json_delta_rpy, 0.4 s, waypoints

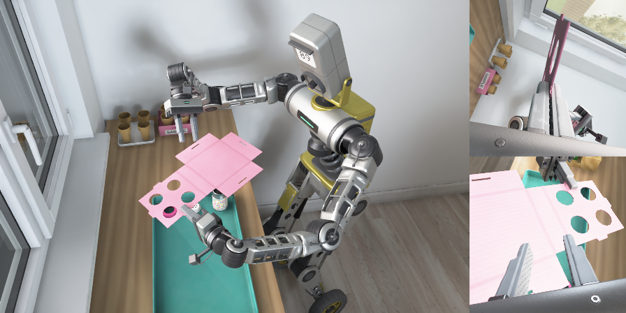R 525 -63 353, 19 71 -68, 96 1 28, 36. L 623 116 246, 26 -97 0, 18 5 98, 1. Base. Camera 881 898 1147, -36 -67 -65, -88 48 0

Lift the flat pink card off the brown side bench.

{"right": {"position": {"x": -43.5, "y": -46.5, "z": 16.4}, "rotation": {"roll": 8.9, "pitch": -20.2, "yaw": 32.5}, "grip": 0.26}, "left": {"position": {"x": 8.7, "y": 2.1, "z": -8.2}, "rotation": {"roll": -1.7, "pitch": 5.5, "yaw": -0.1}, "grip": 0.00}, "base": {"forward": -0.3, "left": 0.0, "turn_left": 0.0}}
